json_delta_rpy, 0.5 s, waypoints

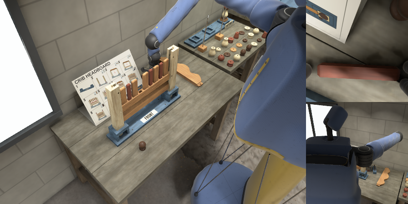R 704 -248 724, 0 0 -100, 5 -100 0, 138, tips 0 -81 177, 15 80 178, -15 79 178. Base. Camera 260 860 1889, 25 -63 -74, -92 -38 1

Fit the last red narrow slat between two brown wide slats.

{"arm": {"position": {"x": 0.0, "y": 0.0, "z": 24.0}, "rotation": {"roll": 0.0, "pitch": 0.0, "yaw": -0.2}, "thumb": {"thumb_x": 0.0, "thumb_y": 0.1, "thumb_z": 0.1}, "index": {"index_x": 0.0, "index_y": 0.2, "index_z": 0.0}, "middle": {"middle_x": 0.0, "middle_y": -0.3, "middle_z": 0.0}}, "base": {"forward": 0.8, "left": 0.1, "turn_left": 0.0}}
